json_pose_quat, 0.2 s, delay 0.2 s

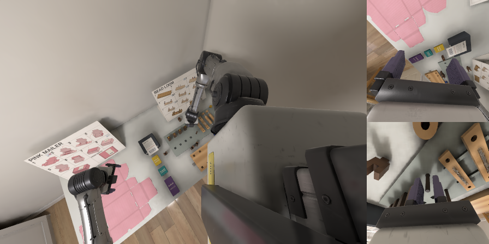R 127 -398 57, 0 0 -100, -100 -6 0, 23. L 497 4 328, 0 0 -100, 0 -100 0, 94. Base. Head -86 69. Camera 164 -56 973, 2 -36 -93, -100 -7 0
{"right": {"position": [0.127, -0.398, 0.057], "rotation": [0.002, -0.728, 0.685, 0.001], "gripper": 0.023}, "left": {"position": [0.497, 0.004, 0.328], "rotation": [0.000, -1.000, 0.000, 0.000], "gripper": 0.094}, "base": [0.000, 0.000, 0.000], "head": [-1.502, 1.200]}

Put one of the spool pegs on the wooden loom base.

{"right": {"position": [0.128, -0.398, 0.057], "rotation": [0.001, -0.728, 0.685, 0.000], "gripper": 0.000}}
